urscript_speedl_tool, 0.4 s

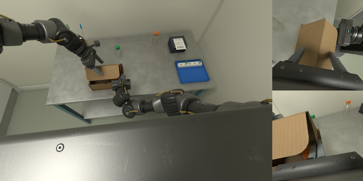R -99 705 436, -10 39 92, 99 1 10, 2. L -210 625 445, 43 90 -5, 11 -10 -99, 83. Base. Camera 817, 0 91 42, 100 0 0

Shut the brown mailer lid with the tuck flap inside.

speedl(in_tool([0.000, 0.000, 0.000, 0.00, 0.00, 0.00]), a=5) # right
rq_move(255) # right
speedl(in_tool([-0.012, -0.017, 0.022, 0.44, 0.01, 0.21]), a=5) # left
rq_move(129) # left
set_base([0.000, 0.000, 0.000])
